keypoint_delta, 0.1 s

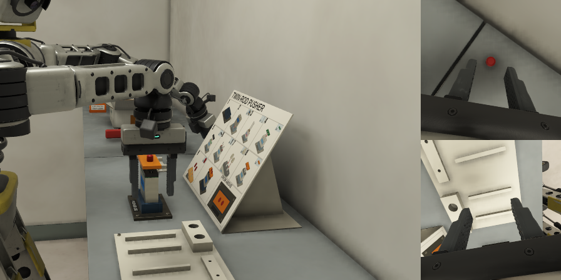R -98 294 861, 0 100 0, -97 0 -25, 54. L 22 384 1647, 42 85 33, 61 1 -80, 40. Base. Camera 436, 1 22 98, 100 -3 0

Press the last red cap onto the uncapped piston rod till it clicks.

R500500500 L500500499500499500500500499 B500500500
